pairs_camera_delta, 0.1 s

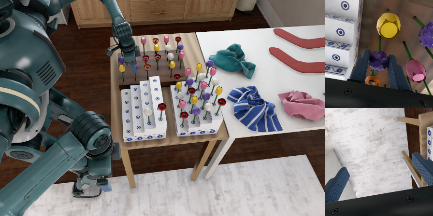R -151 161 641, -3 56 83, -12 -83 55, 110. L -133 -192 1096, 11 54 83, -13 -82 55, 31. Base. Camera 945, 3 -56 -83

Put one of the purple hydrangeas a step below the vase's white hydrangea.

L: position x=+0 y=-6 z=-10 grip=-10 | base forward=+0 left=+0 turn_left=+0.0
